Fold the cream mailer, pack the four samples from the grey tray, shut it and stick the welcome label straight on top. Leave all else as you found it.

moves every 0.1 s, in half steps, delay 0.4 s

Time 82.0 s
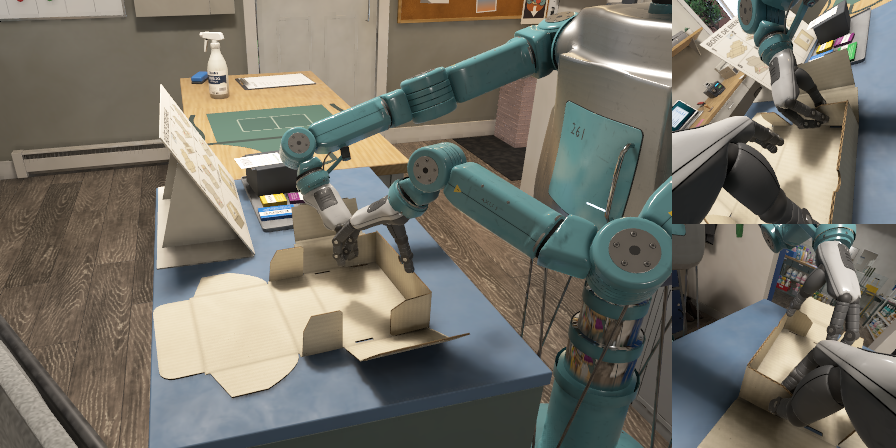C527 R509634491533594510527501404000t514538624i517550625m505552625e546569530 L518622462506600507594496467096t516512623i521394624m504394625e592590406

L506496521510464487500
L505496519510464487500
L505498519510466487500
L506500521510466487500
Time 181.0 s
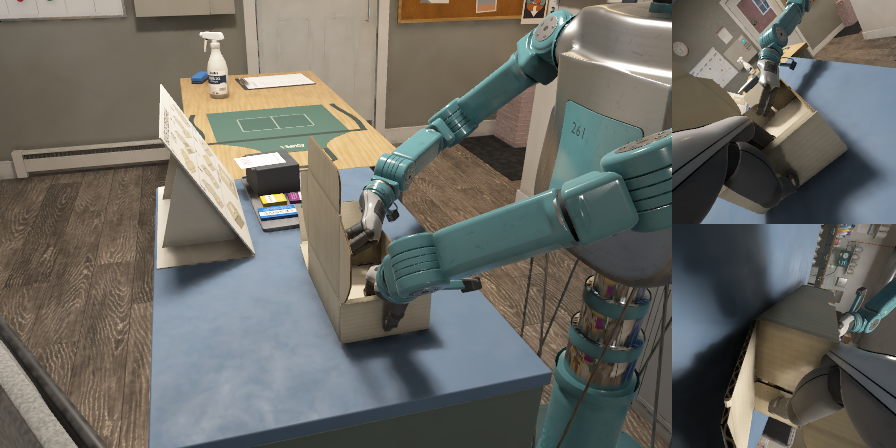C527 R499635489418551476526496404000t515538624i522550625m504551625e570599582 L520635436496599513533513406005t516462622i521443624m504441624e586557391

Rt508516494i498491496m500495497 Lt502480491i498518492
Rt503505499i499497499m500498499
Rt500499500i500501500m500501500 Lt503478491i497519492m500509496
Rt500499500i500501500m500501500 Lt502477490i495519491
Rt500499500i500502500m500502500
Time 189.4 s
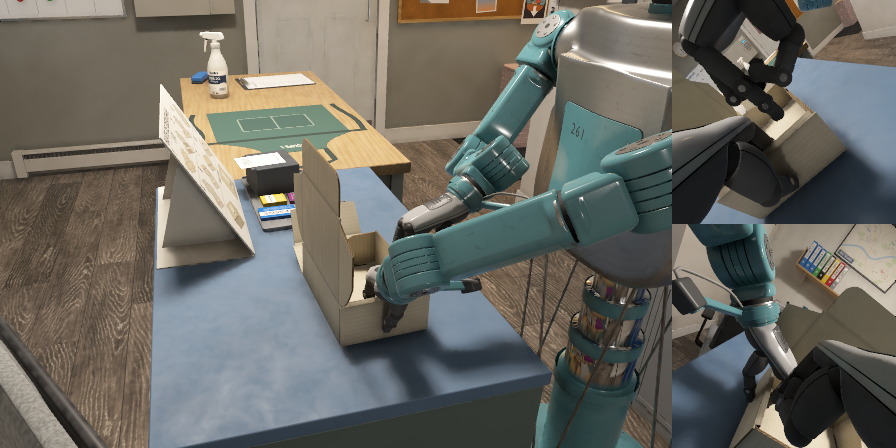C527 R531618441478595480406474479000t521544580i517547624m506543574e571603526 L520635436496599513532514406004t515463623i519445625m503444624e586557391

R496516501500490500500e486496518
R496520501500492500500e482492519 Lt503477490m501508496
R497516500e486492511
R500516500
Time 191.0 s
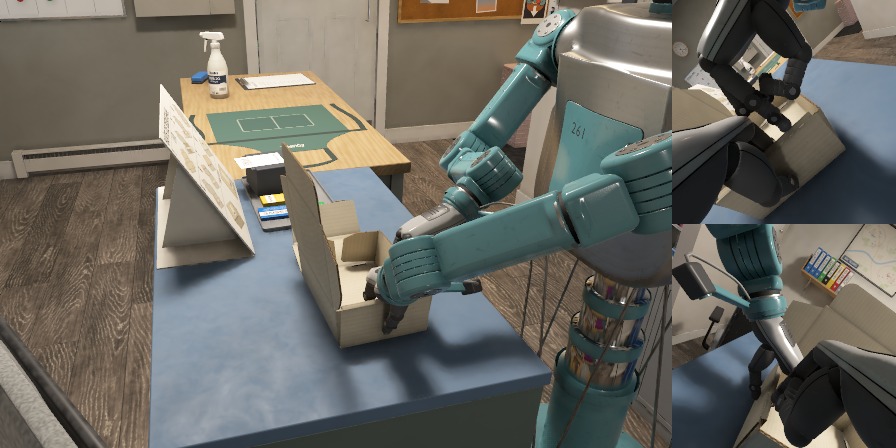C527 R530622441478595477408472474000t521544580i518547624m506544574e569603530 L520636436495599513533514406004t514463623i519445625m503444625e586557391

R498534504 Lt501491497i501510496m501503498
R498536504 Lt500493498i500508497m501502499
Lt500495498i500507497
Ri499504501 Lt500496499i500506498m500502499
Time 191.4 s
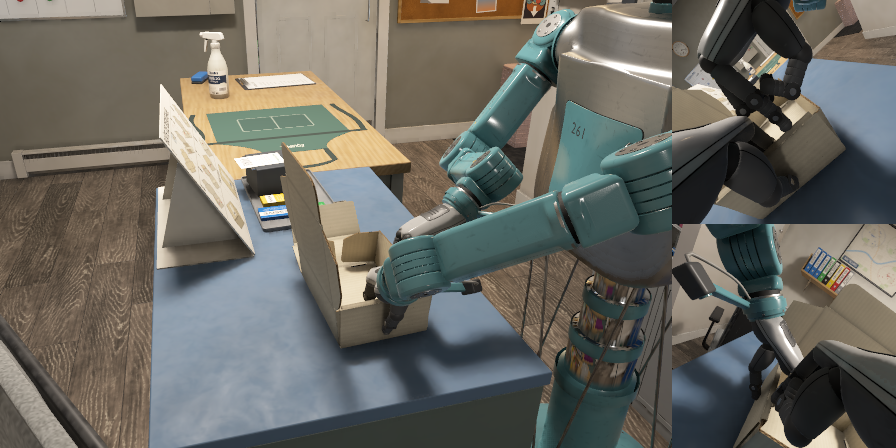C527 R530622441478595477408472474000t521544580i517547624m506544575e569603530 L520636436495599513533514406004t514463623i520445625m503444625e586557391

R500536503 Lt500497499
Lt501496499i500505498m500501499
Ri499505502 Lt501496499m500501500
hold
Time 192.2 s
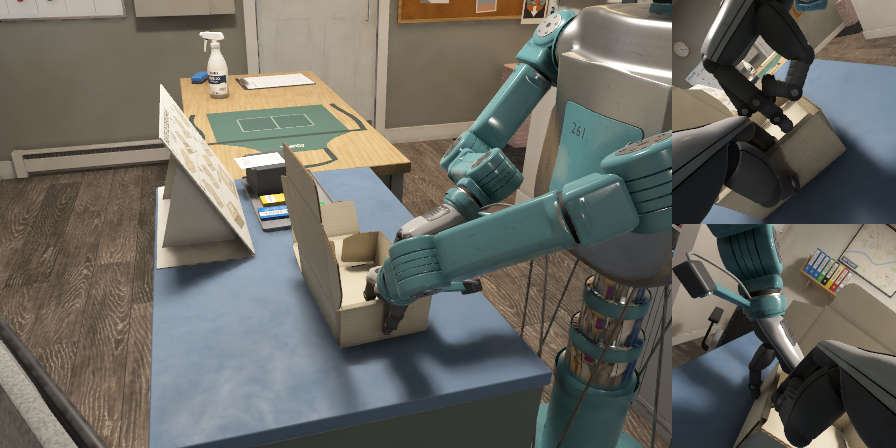C527 R530622441477594476408471474000t521544580i517548625m506543575e569603530 L520636436495599513533514407006t514465623i522444625m504443625e586557391

Ri499503501 Lt500499500i500501500m500501500
Lt500501500i500499500m500499500
Ri499504501 Lt500502500
R497536502 Lt500502500i500499500m500498500
Rm501500500 Lt500503500i500498500m500497500
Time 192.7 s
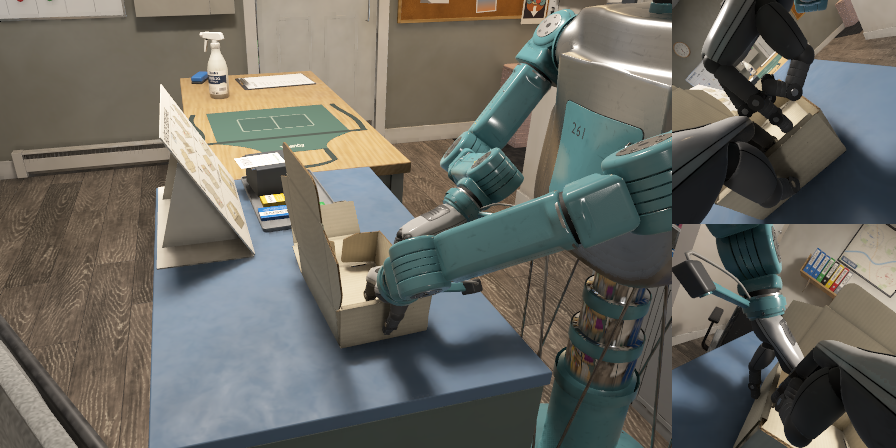C527 R530622441478594476408472474000t521544580i517548624m506544574e569603530 L520636436495599513533514407007t514465623i522444625m504443625e587557391

Ri499505502 Lt500506501i500493500m500493500
Lt501509501i500487499m500490500
Rm500500501 Lt501506501i499486499
Ri499503501 Lt501504500i499489499
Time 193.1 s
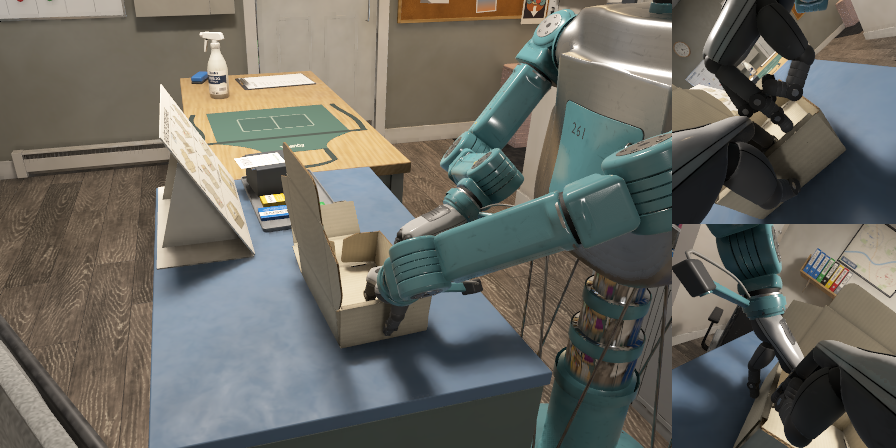C527 R530622441477594476408471474000t521544580i517547624m506544574e569603530 L520636436496599513533514407011t514467623i522442626m504441626e587557391

hold
Ri499502501m499500501
Ri499503501 Li500501500
Li500502500
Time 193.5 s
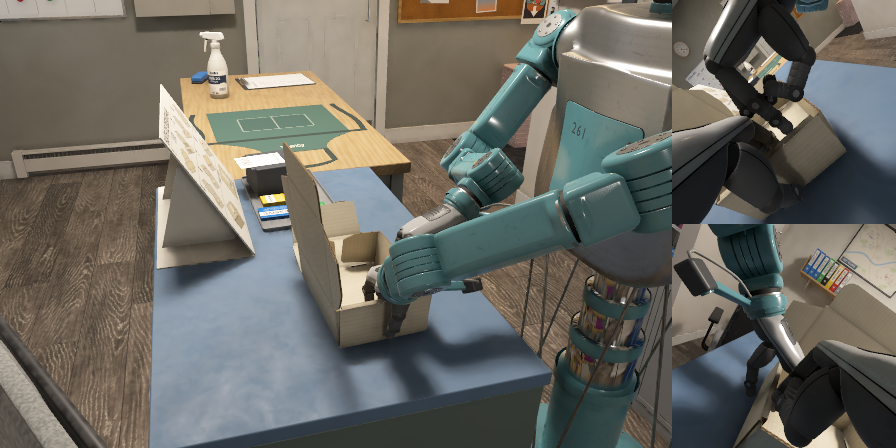C527 R530622441477594476408471474000t521544580i517549625m507543574e569603530 L520635436496599513533514407030t515474624i521429625m504431625e586557391

Ri499503501 Li500503500
Li500503501
Rm500501501 Li500503501
Li500503501
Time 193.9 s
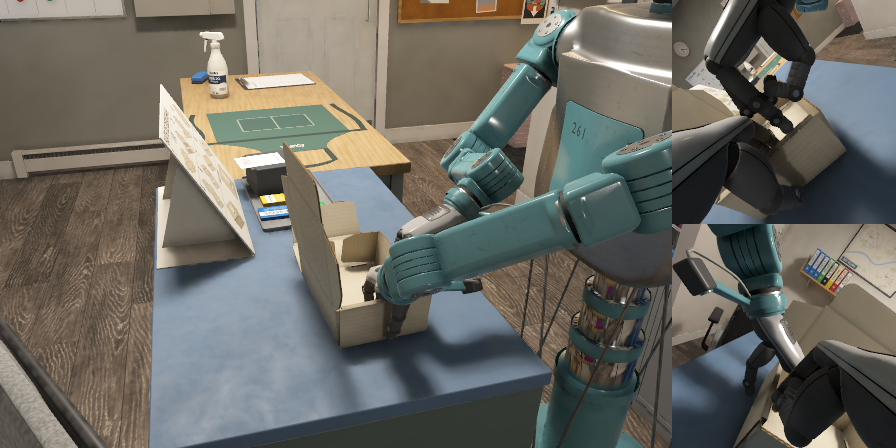C527 R530622441477594476408471474000t521544580i517548625m506543574e569603530 L520635436496599513533514407033t515475624i521426625m504430626e586557391

Ri499502501 Li500503500
Rm500501500
R497534502
R497524502i500501500
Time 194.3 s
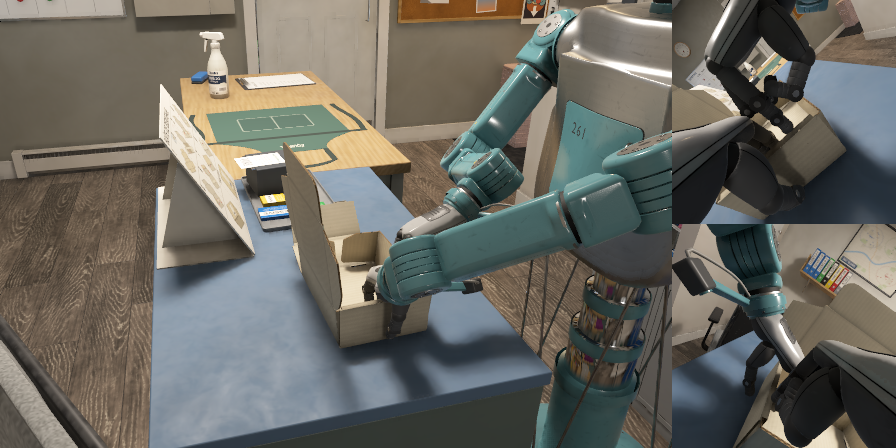C527 R530622441477594476408471474000t521544580i517548625m506543575e569603531 L520635436496599514533514407031t515476624i521429626m504430626e587557391

R497514502i499502501m500501501
R497498502i499503501
R497484502i499504501 Li501500500
R498470501i500499500e485484494
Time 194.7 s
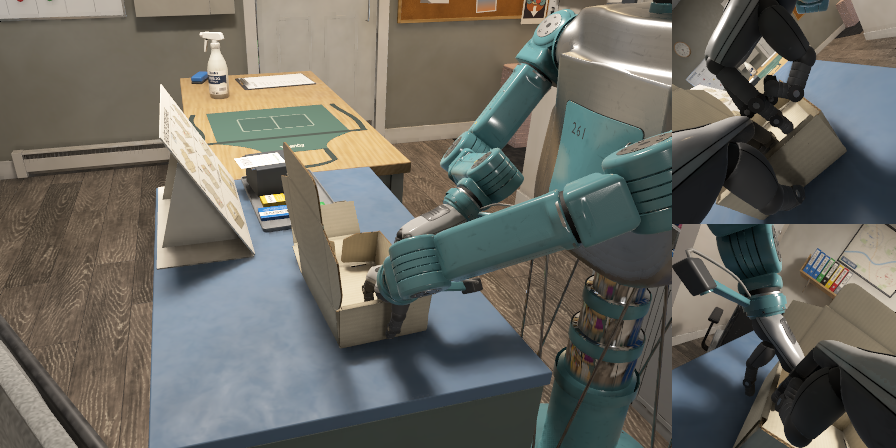C527 R530622442477594476408472474000t521544580i517549625m506543574e569603531 L520635436496599514533514407030t515476624i521431625m504430626e586557391

R502466499i501496499e478478495
R500476500m500499499e483484498
Li499499500
hold
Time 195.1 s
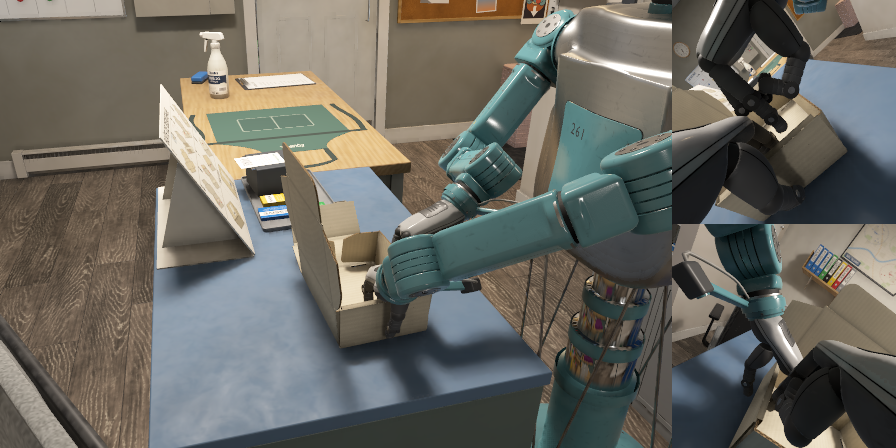C527 R530620442479595478407474474000t521544580i517551625m506544575e568602530 L520635437496599513532514406030t515476624i521431625m504430626e586557391

hold
R493488539503500498500 Lt500506500i500494500m500494500
R482476578505500496500 Lt500512500i500489500m500489500
R475468601506498495500e474496577 Lt500516500i500485500m500485500
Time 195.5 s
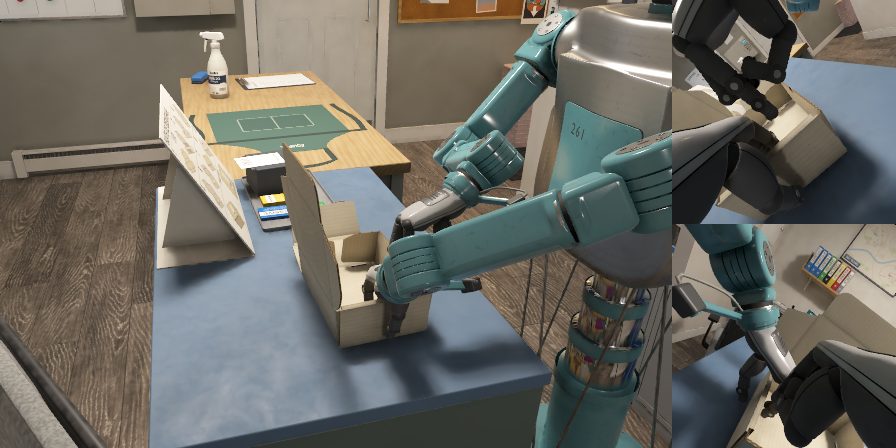C527 R530616442480596479407474474000t521544580i517548625m506543574e565599529 L520635436495599513532514406030t515476624i521431625m504430626e586557390

R475468601506498495500e474492580 Lt500518500i500483500m500483500
R477468600506498495500e478488579 Lt500518500i500483500m500483500
R479472593508498494500 Lt500516500i500486500m501482499
R484482561 Lt500514499i500486498m501485499
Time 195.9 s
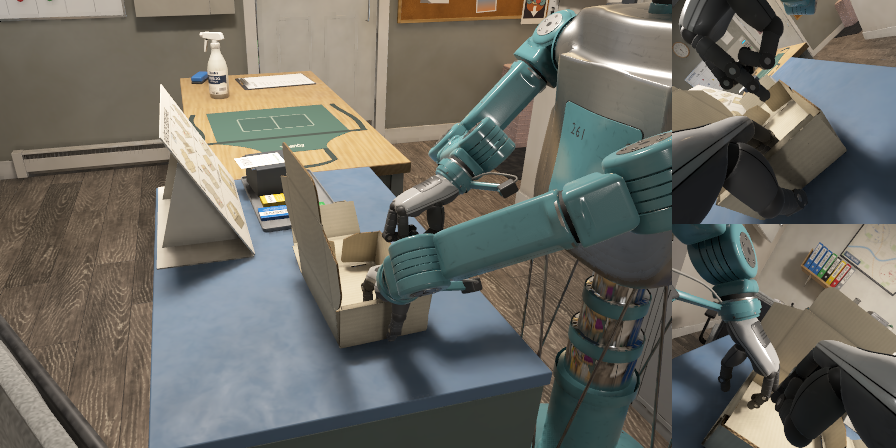C527 R528613452481596480407476473000t521544580i517548625m506543574e564600535 L520635436495599513532514406046t515483624i521422626m504422626e587557390

R493494523 Lt500509498e494490505
R496498508502498499500 L500498500m500496500
R485492540504492499500 L500478500
R472486578504484499500 L501458502t501501500
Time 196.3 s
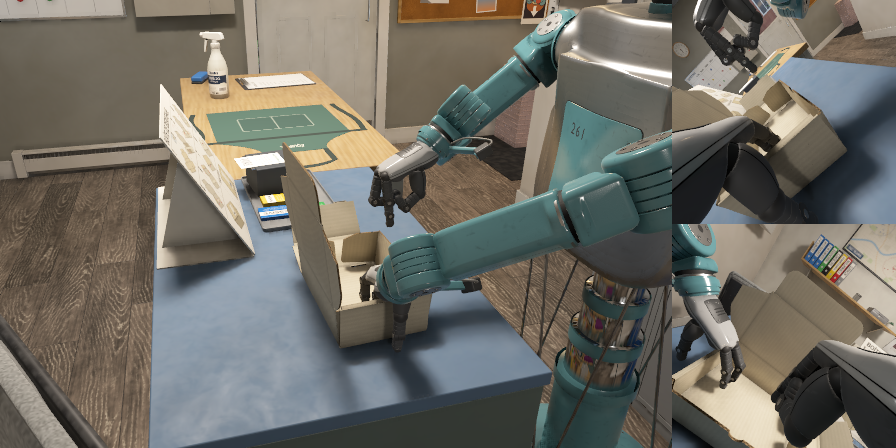C527 R523606473485598485406481470000t521544580i517548625m506543574e559597553 L520635437495599513532514406095t515508624i521399625m504398625e587557390

R464484597506474501500 L500446503
R461488599506468501500e505462619 L500446503500496500500t500500501
R459490599507464499500 L502450503502486499500
R459490599507464499500 L503456508503474498500
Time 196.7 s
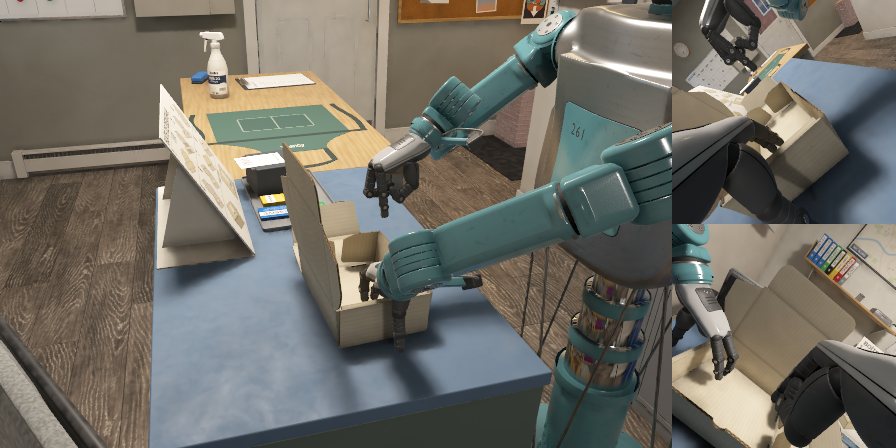C527 R521605478486598486408482466000t521544580i517548625m506543574e558597556 L520632436495599513533514406096t515512623i521395624m504394625e586554391

R459492596506464501500 L504464512503466498500
R459498596506462501500 L503474513502464496500t500501500
R458512595504462502500 L503480513500464497500
R458526592501462502500 L504484515502466499500
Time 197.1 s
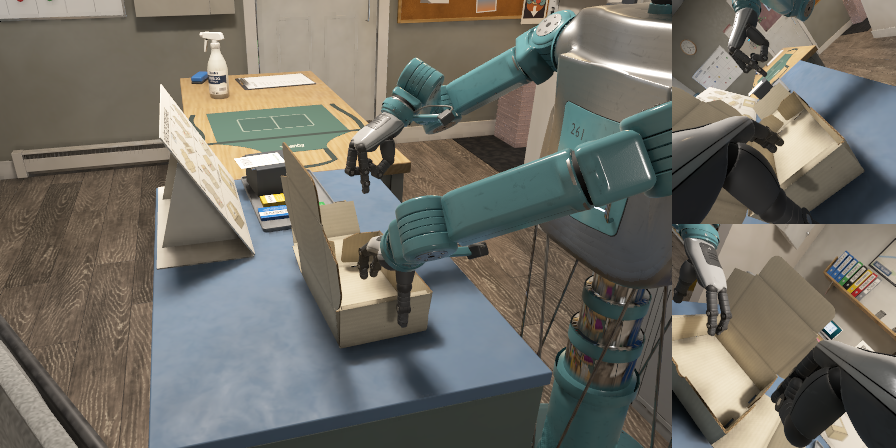C527 R513603499489599488418484445000t521544580i517548625m506543574e559590579 L520622437495599513539514409096t515512623i521394624m504394625e588545388

R461544587498464501500 L506484513502466499500
R463558583497464502500 L504484512503464498500
R464564580497464502500 L503484513503464498500
R466560573497466502500 L501484514503466498500
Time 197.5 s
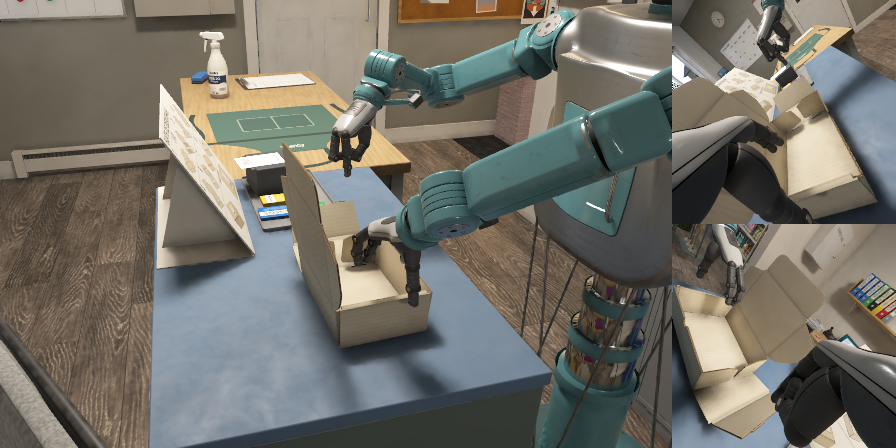C527 R505604519491599488436485425000t521544580i517548625m506543574e565580597 L521616440493599513561514422096t515513623i521394624m504394625e590535386

R481540543498476501500 L500486513503472500500
R494516515 L503490508500480500500e501486507
R500502500 L505494503499484498500e502498499
L505496503500482497500
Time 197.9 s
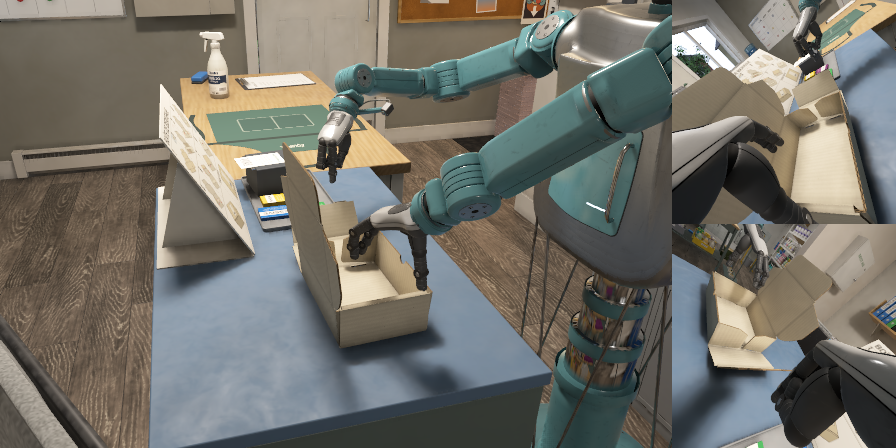C527 R497615536493598484457483412000t521544580i517548625m506543574e569579603 L521613443491599513579515440096t516513623i521394624m504394625e590525390

L504498505500486497500
hold
hold
hold
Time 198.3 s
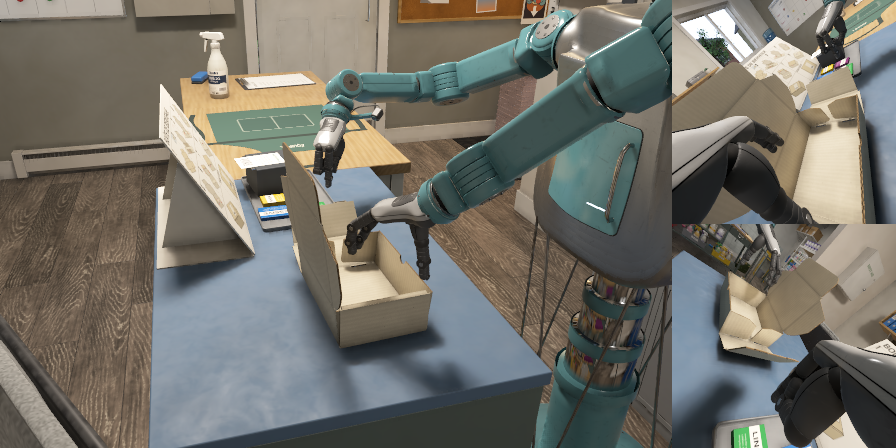C527 R496618539494598483463482409000t521544580i517548625m506543574e569580601 L522611444490599512588515455096t516513623i521394624m504394625e590520392

hold
hold
hold
hold
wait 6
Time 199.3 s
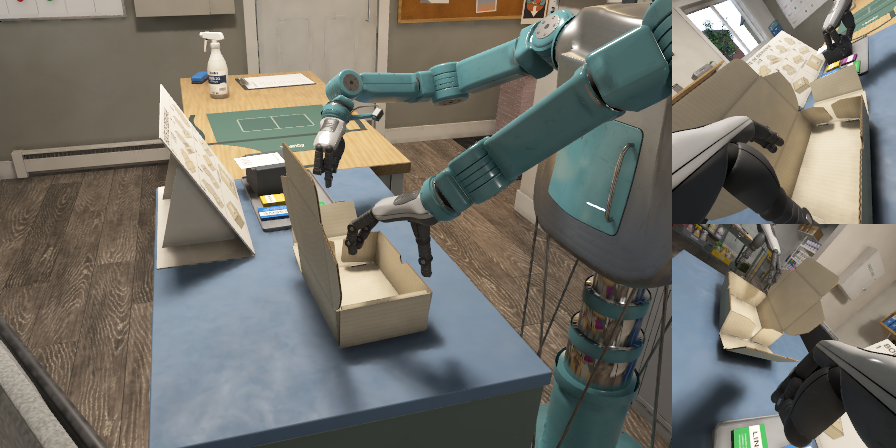C527 R496619540494598483463482409000t521544580i517548625m506543574e569580601 L522610445490599512589514457096t516513623i521394624m504394625e590520393

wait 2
Le504506492
Le505518483
Le508520478
Le510526474
Le512534470
Le514538469
Re499502498 L500500500e514546469
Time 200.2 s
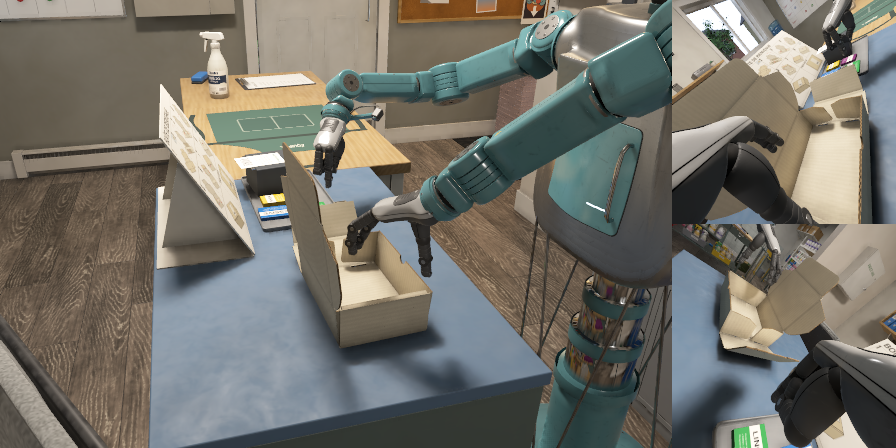C527 R496618540494598483463482409000t521544580i517548625m506543574e569580601 L522610445490599512589514457096t516513623i521394624m504394625e591522390

Le515558468
Le518562468
Le517566474
L500500500e517572479
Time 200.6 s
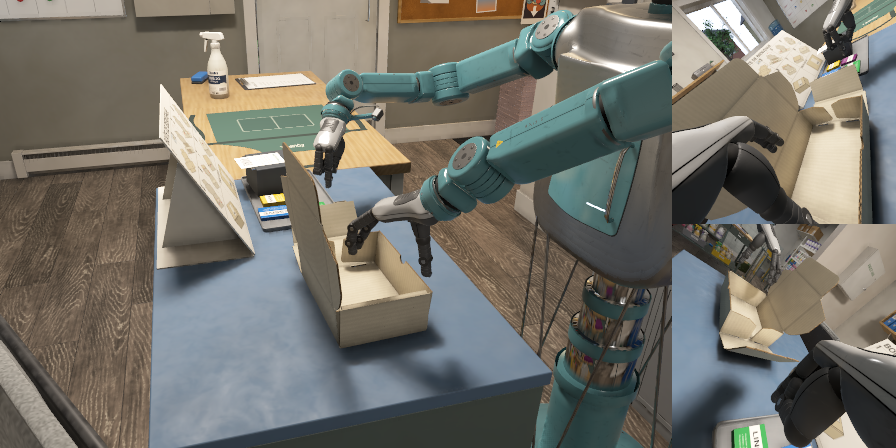C527 R496619539494598483463482409000t521544580i517548625m506543574e569580601 L522610445490599512589514457096t516513623i521394624m504394625e592528386

Le519576479
Le517574486
Le516576495
Le516574500
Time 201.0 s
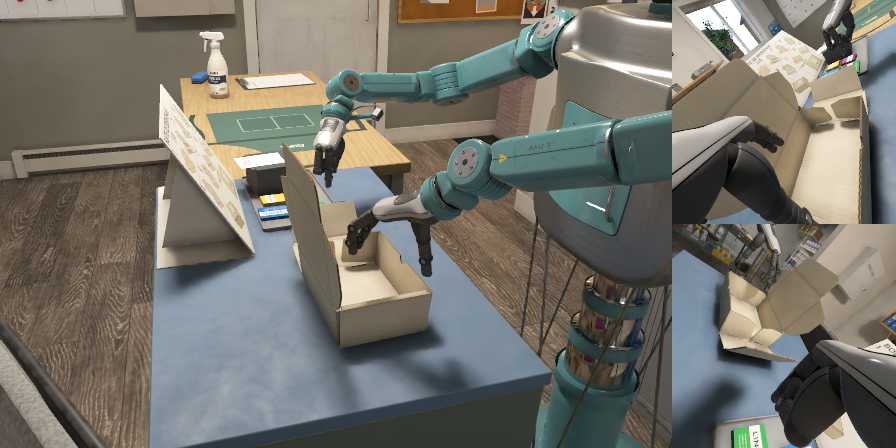C527 R496619540494598483463482409000t521544580i517548625m506543574e569580601 L522610445490599512589514457096t516513623i521394624m504394625e597544379

Le515576506
Le514576512
L498500501e514576517
Le513576526
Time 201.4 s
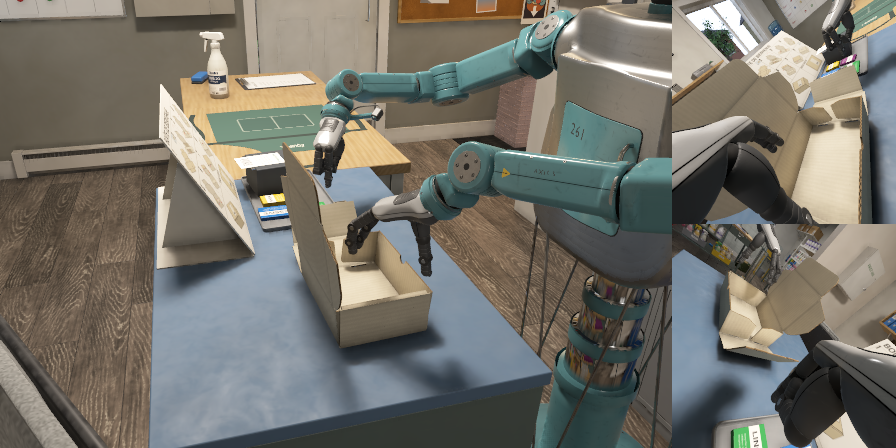C527 R496618540494598483463482409000t521544580i517548625m506543574e569580601 L522610445490599512589514457096t516513623i521394624m504394625e599555377

Le510562525
hold
hold
hold
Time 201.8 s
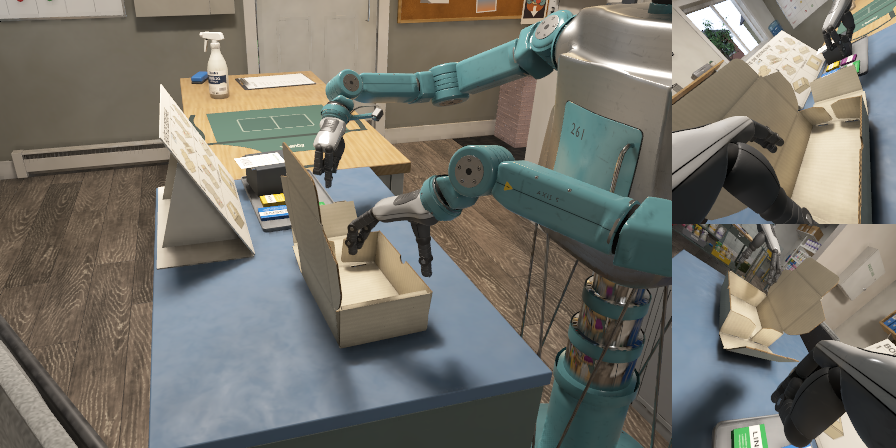C527 R496619539494598483463482409000t521544580i517548625m506543574e569580601 L522610445490599512589514457096t516513623i521394624m504394625e602571379

hold
hold
hold
hold
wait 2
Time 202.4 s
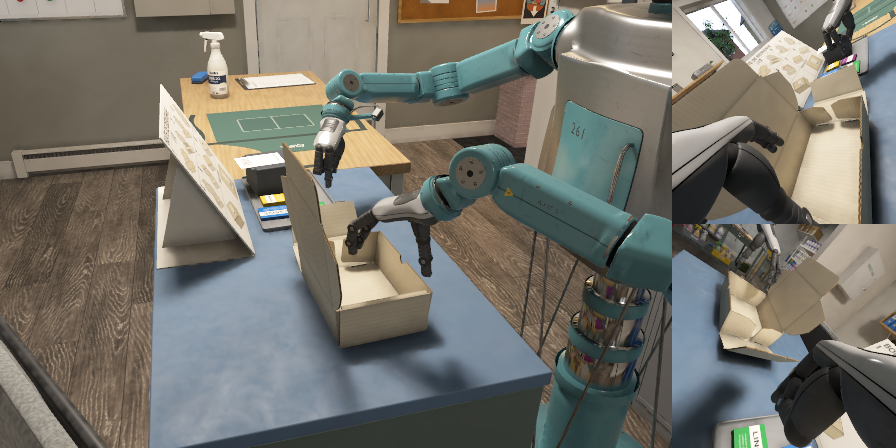C527 R496619539494598483463482409000t521544580i517548625m506543574e569580601 L522610445490599512589514457096t516513623i521394624m504394625e603579382

Rt500500502i499503501m500500501
Rt499499515i499517504m499501512
Rt497483537i500538504m498511532
Rt495455541i503547500m498540546
Rt496449526i504534497m499559536
Rt497462506i504522495m500550516
Rt499481498i502511497m500523502
Rm500509499
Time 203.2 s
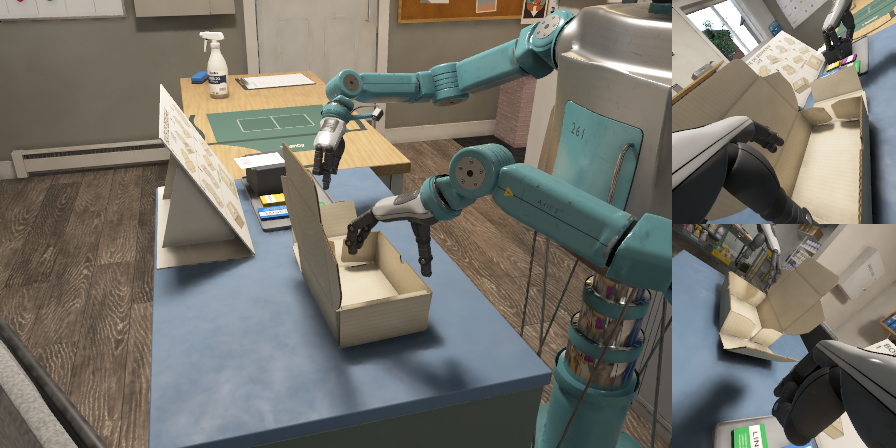C527 R496619540494598483463482409000t520542598i516566629m505544589e569580601 L522610445490599512589514457096t516513623i521394624m504394625e603579382

Rm500504500
hold
Li500502501
Lt517489503i501494498m500497500
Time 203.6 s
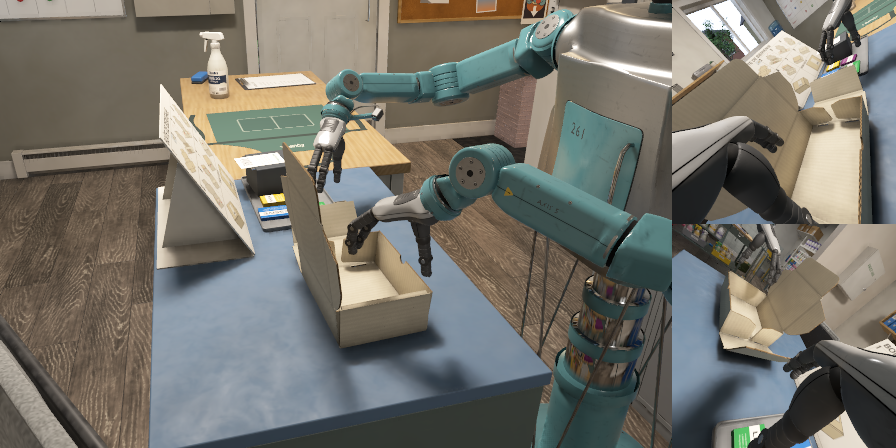C527 R496619540494598483463482409096t515490623i521605624m504603625e569580601 L522610445490599512589514457096t516513623i521394624m504394625e603579382

Lt545463498i503480490m500484497
Lt558434481i504472483m500471491
Lt538415461i505469475m500463482
Lt498419455i503481482m500471481
Lm500486489
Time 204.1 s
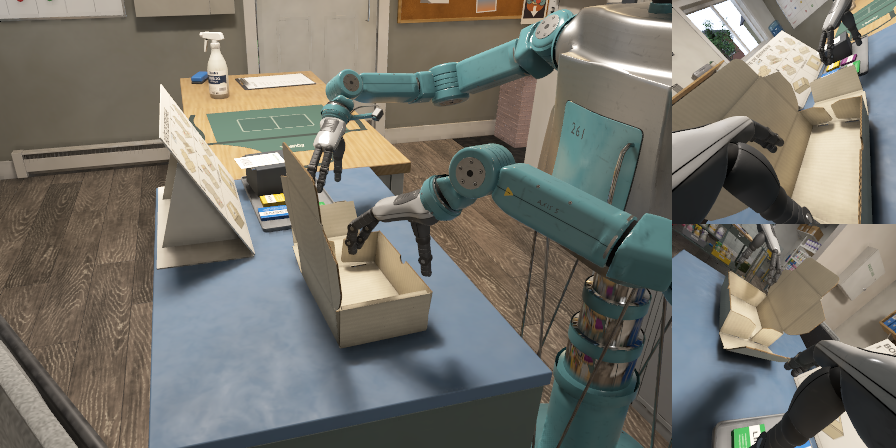C527 R496619540494598483463482409096t515488623i521606624m504606625e569580601 L522610445490599512589514457096t520511624i521394624m504393625e603579382

Lt482478488i500497496m500494494
Lt491496500i497508507m500505504
Lt495511508i491537524m499539520
Lt489526512i491569525m500588508
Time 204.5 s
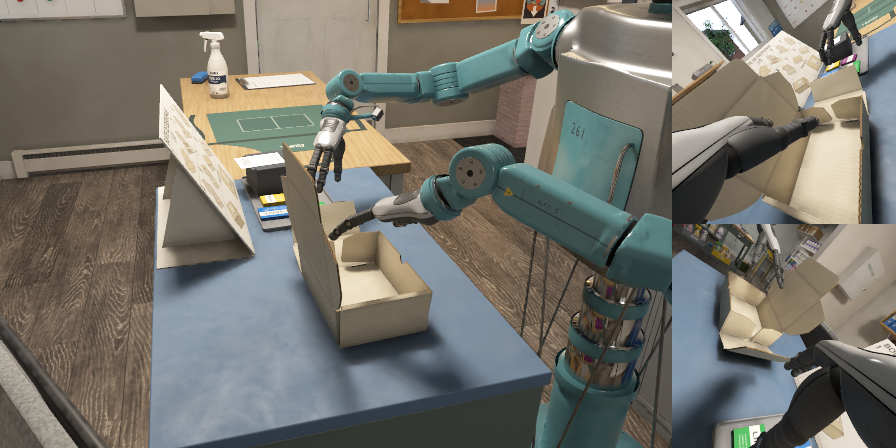C527 R496619540494598483463482409096t515488623i521606624m504606625e569580601 L522610445490599512589514457050t578421589i526361602m504353609e603579382

Lt479539508i495575512m502593470
Lt468545495i499550501m503562453
Lt477530494i501522497
Lt484519496i500507498m501504488
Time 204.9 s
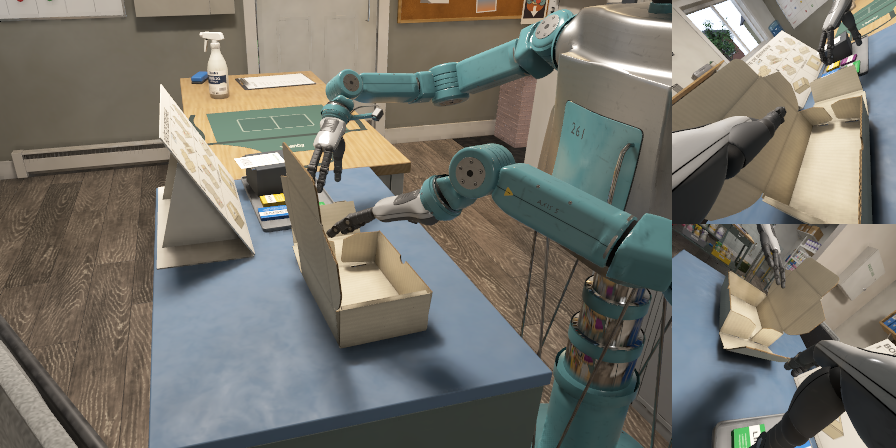C527 R496619540494598483463482409096t515488623i521606624m504606625e569580601 L522610445490599512589514457020t558402580i522374613m504361614e603579382

Lt494507499i500503499m500501494
Lt496503498i501505499
Li501504499
L498512507501492502500
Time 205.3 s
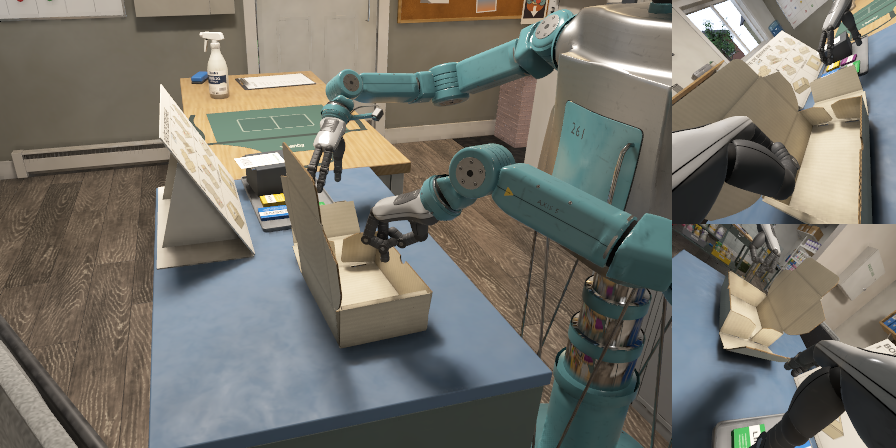C527 R496619540494598483463482409096t515488623i521606624m504606625e569580601 L522610445490599512589514457000t526451583i517446626m506456579e603579382

L492530519505478503500
L488544530509470505500
L486548531509466505500
L486548531509466505500
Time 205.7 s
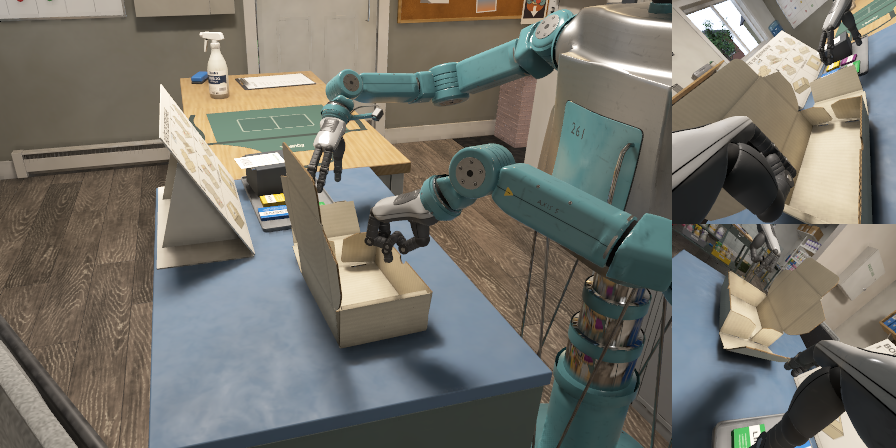C527 R496619540494598483463482409096t515488623i521606624m504606625e569580601 L522610445490599512589514457000t521455581i517451625m506457575e603579382

L488548530509464505500
L490558526508470507500
L492568519507478505500
L494568512502486503500
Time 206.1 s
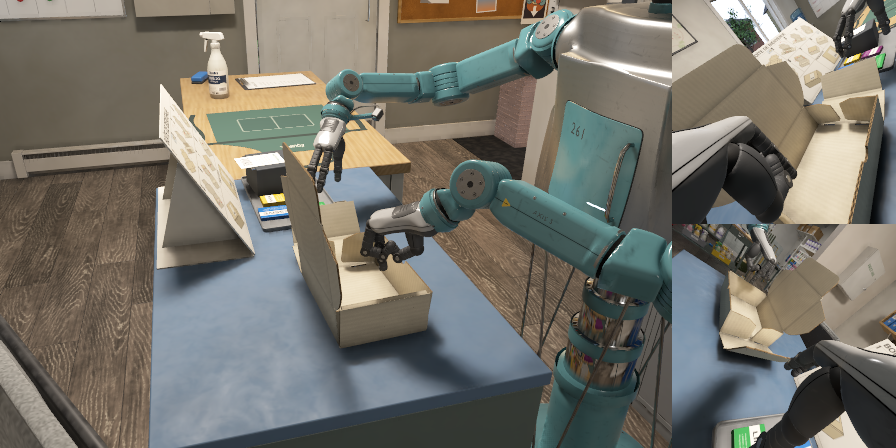C527 R496619540494598483463482409096t515488623i521606624m504606625e569580601 L519619450484598515596519478000t521455581i518452624m506457575e604589390

L498558507
L501546502
L502534499
L502522499
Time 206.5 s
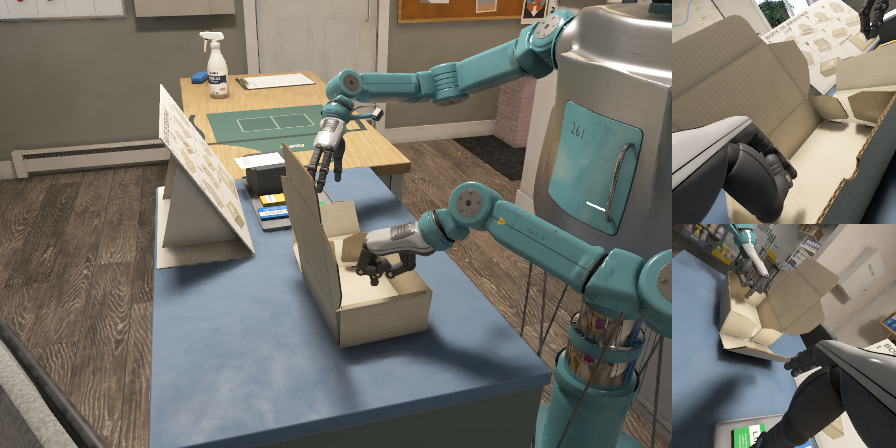C527 R496619540494598483463482409096t515488623i521606624m504606625e569580601 L517630455478596517597523497000t521455581i518452624m506457575e606597397

L500512500i500501500
hold
Li499499500
L503512500i499498501
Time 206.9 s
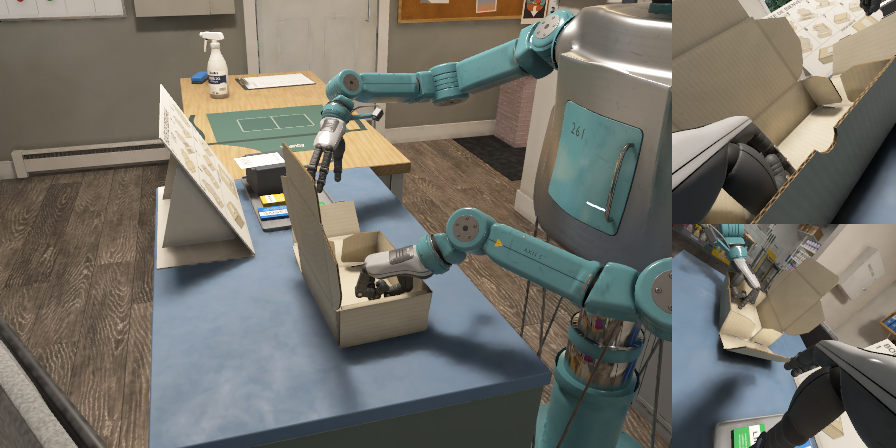C527 R496619539494598483463482409096t515488623i521606624m504606625e569580601 L517640455476596516597524500000t521455581i518453624m506457575e608601400

hold
L503512500500500497500i499497501
Li499497501
hold
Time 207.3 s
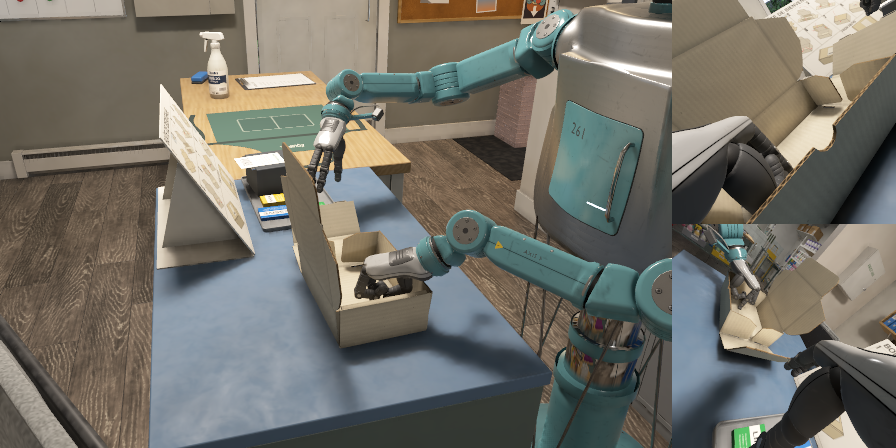C527 R496619540494598483463482409096t515488623i521606624m504606625e569580601 L516640456476596516597524500000t521456581i518454624m506457575e608602400

hold
Li499497501
Li499496501
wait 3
Li499495502
R499510498
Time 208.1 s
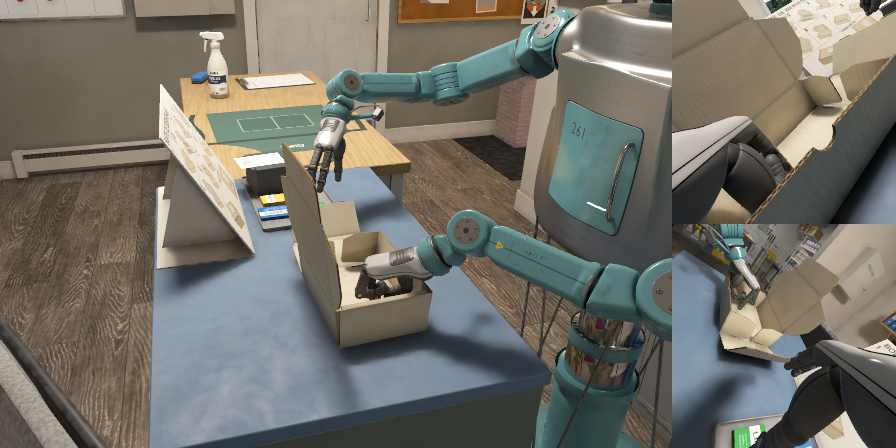C527 R496619540494598483463482409096t515488623i521606624m504606625e569580601 L517640456476596517597524500000t521456581i517454624m506457575e608602400

R501538492
R503560488
R503562488 Li499497501
R503548485
R507528477497500502500
R511512469494500502500 Li499495502
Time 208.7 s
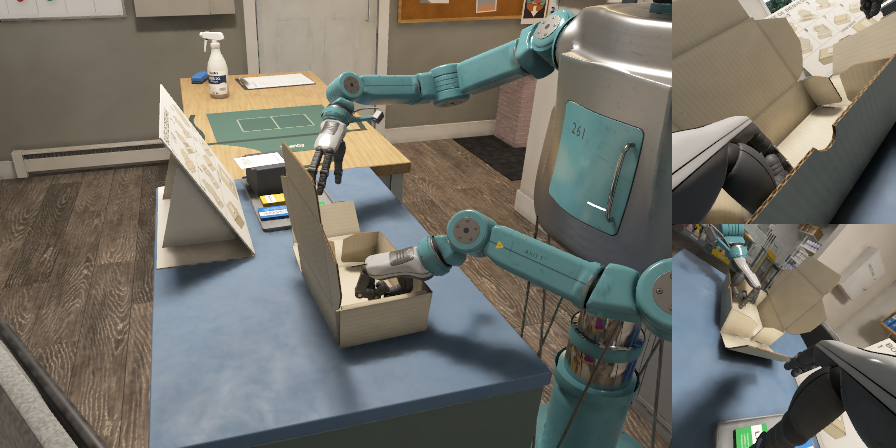C527 R496621539494598483463482409096t515488623i521606624m504606625e569581600 L517640456476596517597524500000t521456581i517453624m506457575e608602400

R510496467494498502500
R506484469496496501500
R505476473497494502500 Li499494502
R503472475497492502500
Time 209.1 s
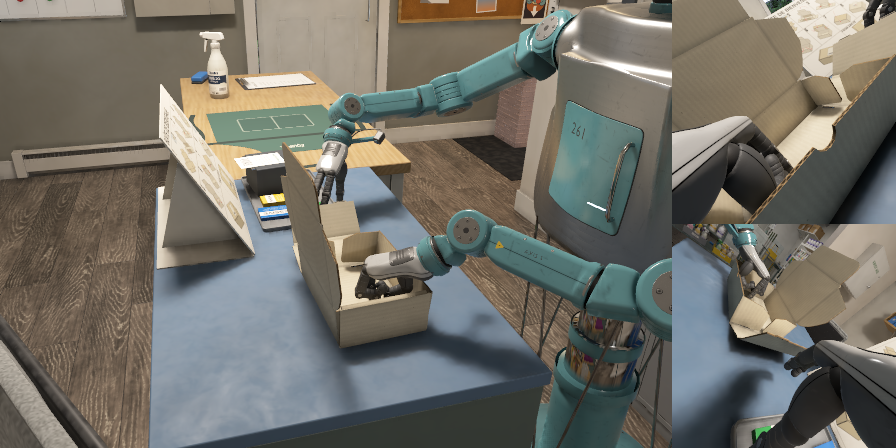C527 R498632534493598482464481409096t515488623i521606624m504606625e570587597 L517640456476596517597524500000t521456581i517453624m506457575e608602400

R503470475497492500500
R503470475497492500500
R505472473499490498500
R505474471500488500500
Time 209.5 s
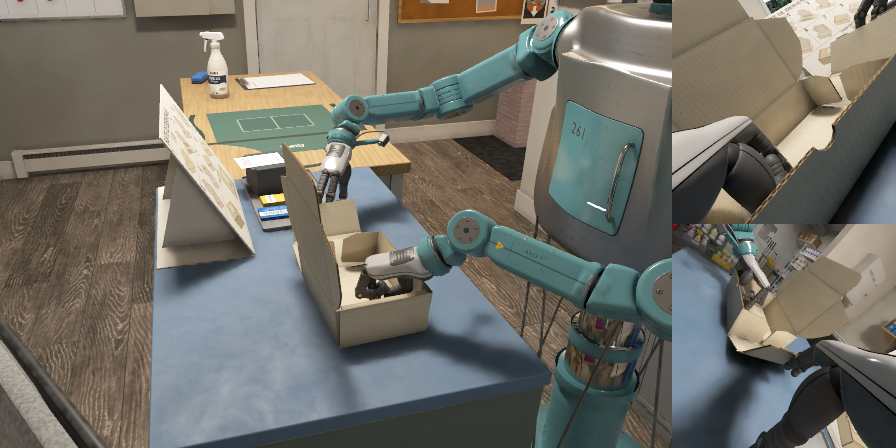C527 R499629529492597479466478409096t515488623i521606624m504606625e570587597 L517640456476596517597524500000t521456581i517453624m506457575e608602400

R504476469503488500500 Li499494502
R502476468504488499500
R503478465506488498500
R504482463508490497500i501501500
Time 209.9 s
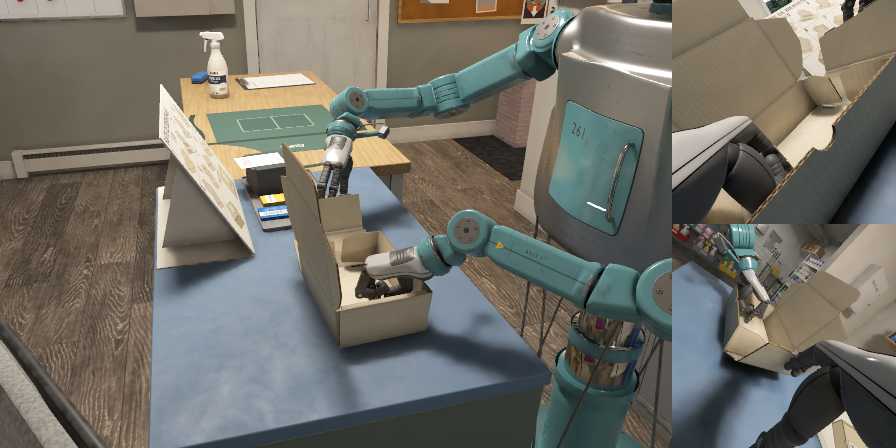C527 R500622523494597477473476407096t515488623i521606624m504606625e566586594 L517640456476596516597524500000t521456581i517453624m506457575e608602400

R504482463509490498500 Li499493502
R504484463509488498500
R505488461509488498500
R506492459509488498500i500503499
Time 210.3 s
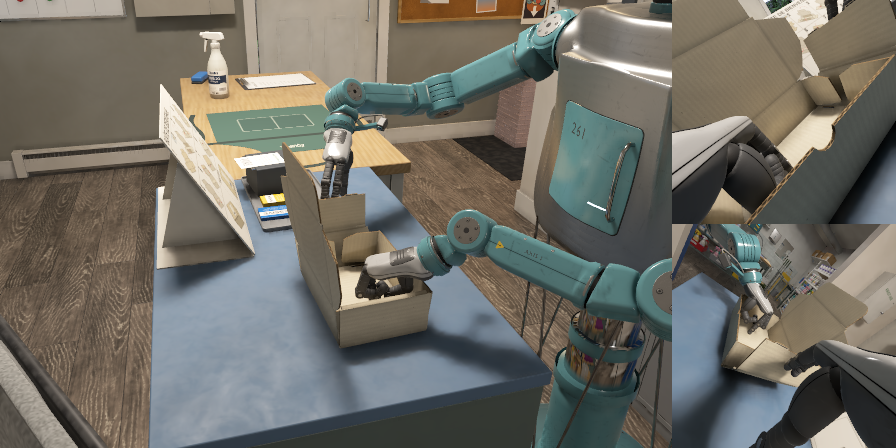C527 R501617517496598480480479404096t515488623i521605624m504606625e563585590 L517640456476596516597524500000t521456581i517453624m506457575e608602400

R506494459510488500500
R505498458510488500500
R505502458510488500500i501502499
R506504459510490500500
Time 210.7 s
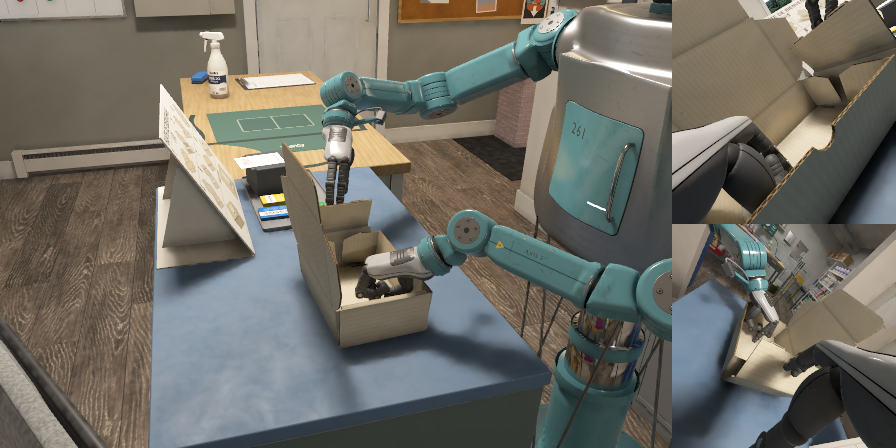C527 R503614508499599487488486402096t515488623i521604625m504606625e556583582 L517640456476596516597524500000t521456581i517452624m506457575e608602400

R506506459512492499500
R506508465512494499500
R504506479i500505498
hold
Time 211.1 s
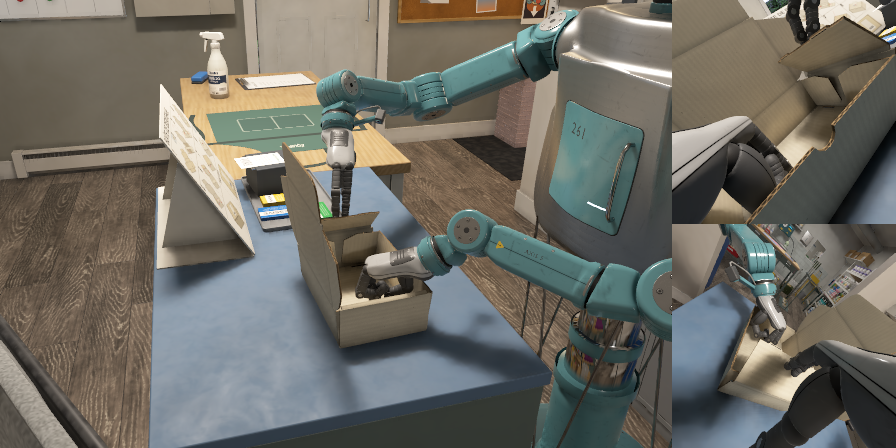C527 R504613501500600493496493400096t515488623i521606624m504606625e553582576 L517640456476596516597524500000t521456581i517452624m506457575e608602400

Ri500503499
hold
hold
hold
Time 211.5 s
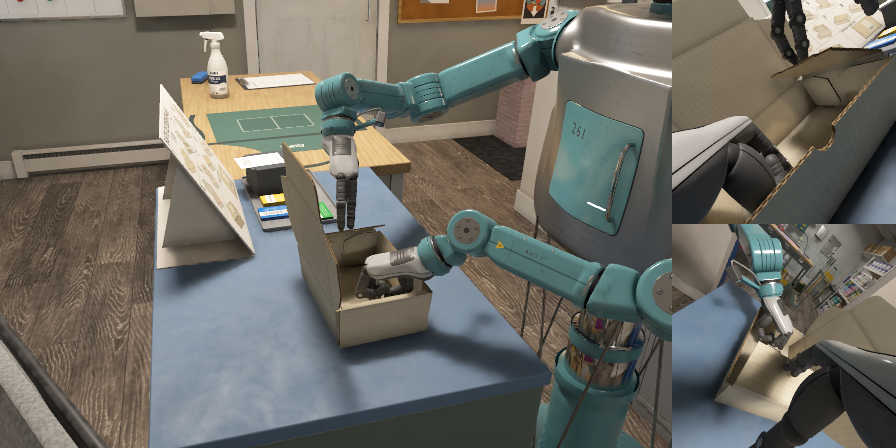C527 R506614495501600500500500400096t515488623i522604625m504606625e550581569 L517640456476596517597524500000t521456581i517452624m506457575e608602400

R497504500 Li499493502
hold
R496504498
Ri499501500
R497502500
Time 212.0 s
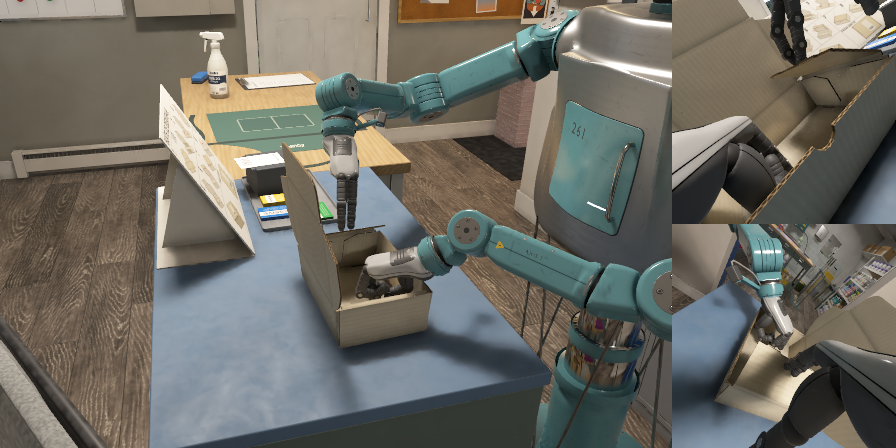C527 R506614495501600499500499400096t515488623i521605624m504606625e550581569 L517640456476596517597524500000t521456581i517452624m506457575e608602400

hold
hold
hold
hold
Li499492502
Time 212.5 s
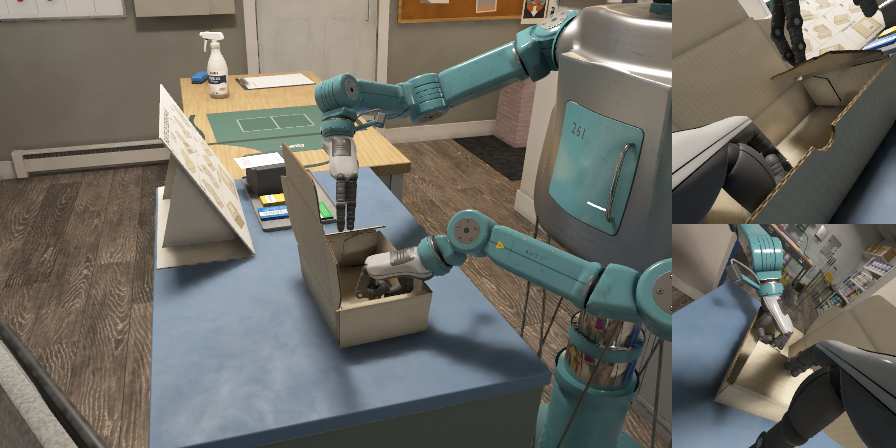C527 R505615495501600499500499400096t515488623i521606624m504606625e550581569 L517640456476596517597524500000t521456581i517452624m506457575e608602400

hold
L499512498
Ri501499500
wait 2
Li499494501
Li499495501
